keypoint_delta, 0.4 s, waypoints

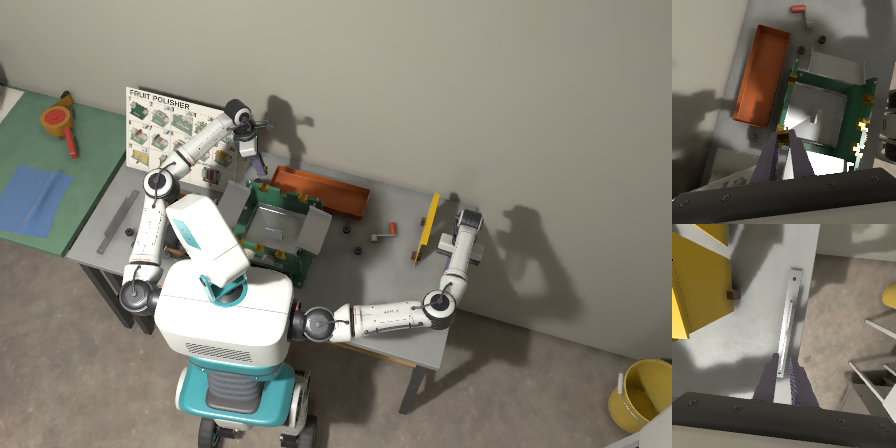R 390 1738 863, -8 97 -24, 94 -1 -35, 19. L -209 1600 1185, 18 98 -5, 9 -7 -99, 18. Base. Camera 1832, 2 85 52, 100 -2 0

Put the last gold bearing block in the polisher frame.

R500500500 L543524491503500515518495478 B500500500
